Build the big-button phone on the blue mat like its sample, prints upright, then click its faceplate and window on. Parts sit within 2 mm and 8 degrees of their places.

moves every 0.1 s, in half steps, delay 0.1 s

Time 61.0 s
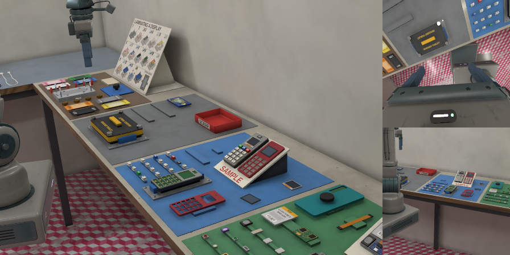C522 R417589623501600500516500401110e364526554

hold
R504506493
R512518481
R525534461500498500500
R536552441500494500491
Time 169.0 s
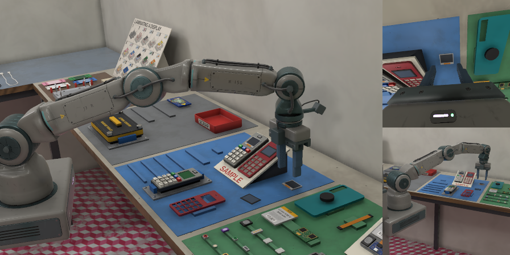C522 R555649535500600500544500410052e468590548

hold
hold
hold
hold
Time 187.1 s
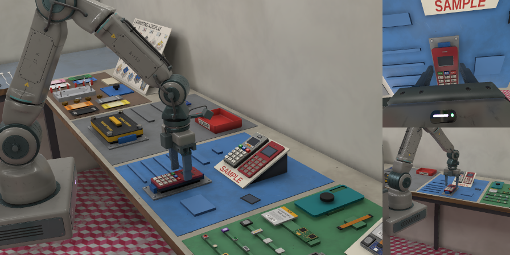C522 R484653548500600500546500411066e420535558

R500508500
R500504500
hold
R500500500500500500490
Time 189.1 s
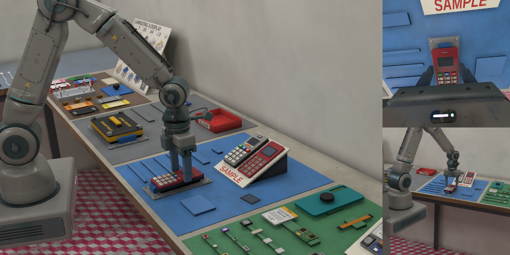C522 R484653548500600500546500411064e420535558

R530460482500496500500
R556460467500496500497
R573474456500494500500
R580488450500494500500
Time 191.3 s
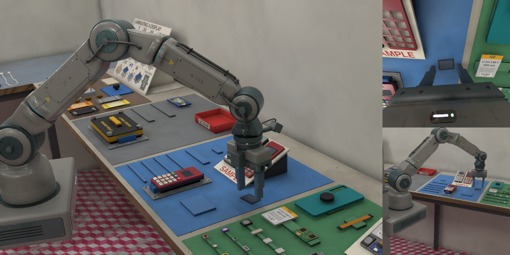C522 R527656521501600499559499419053e451560546

R500514500
R500506500
hold
hold
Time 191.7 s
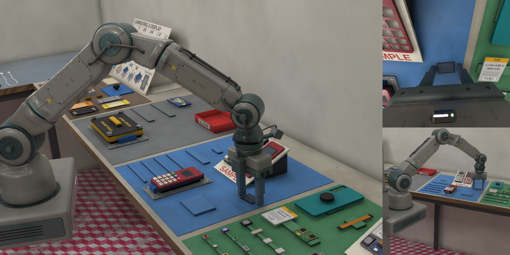C522 R527659521500600499559499419053e453561546

R500500500500500500488
hold
hold
hold
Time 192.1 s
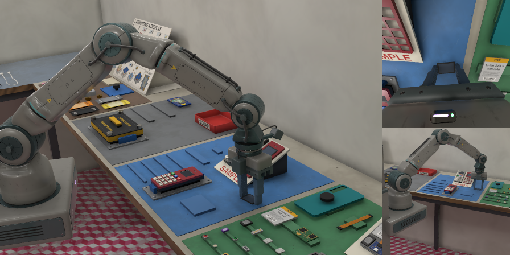C522 R527660521500600499559499419043e453561546

R497484503
R489468507500502500500
R469456523500504500500
R446454539500506500500
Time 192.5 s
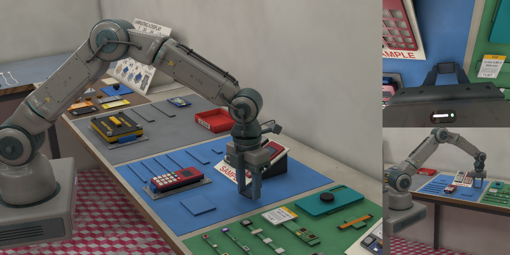C522 R525655522500600499558499419043e451559546

R429466551500506500500
R418484558500508500500
R414496559500508502500
R416498559500508502500
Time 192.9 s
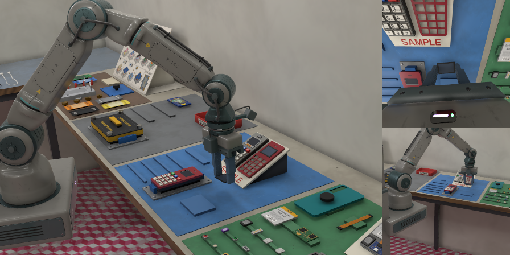C522 R509650534501600499554499416043e438547552

R423500555500508502500
R430500549500508500500
R442502540500508500500
R456504530500506502500
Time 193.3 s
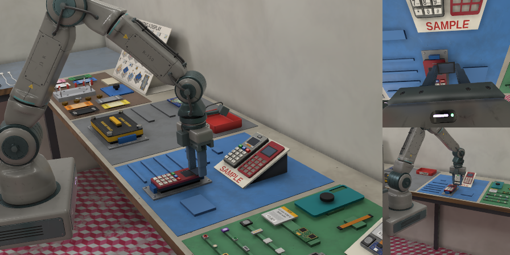C522 R493650546501600499548499413043e425538557

R472506522500504502500
R483506513
R493502506500502500500
hold
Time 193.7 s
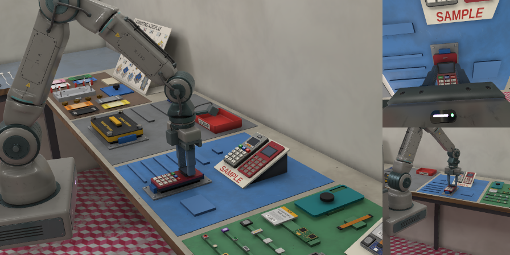C522 R487651550500600499546499411043e421536559

hold
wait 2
R500504500
R500508500
R500510500
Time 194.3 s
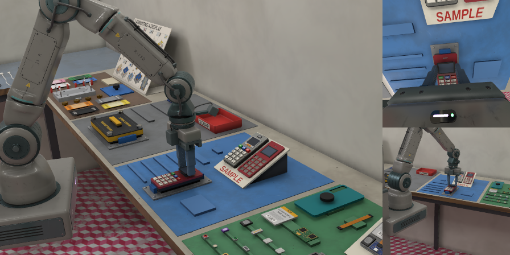C522 R488651550500600499546499411043e421536559

R500508500
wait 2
R500500500
R502498501
hold
R502502501
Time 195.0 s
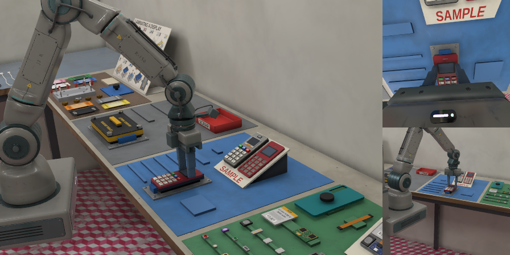C522 R488653550500600499546499411043e422537559

hold
hold
R502502501500500500505
hold
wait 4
